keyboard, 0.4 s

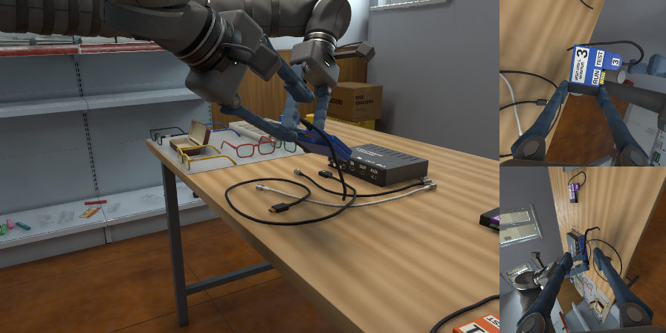R 56 97 549, 61 57 54, -43 82 -38, 44. L 84 157 671, -25 79 -56, -61 -58 -54, 58. Camera 334, -1 30 95, 100 3 0

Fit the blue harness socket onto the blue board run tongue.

R> d26 f23 w23 L> x13
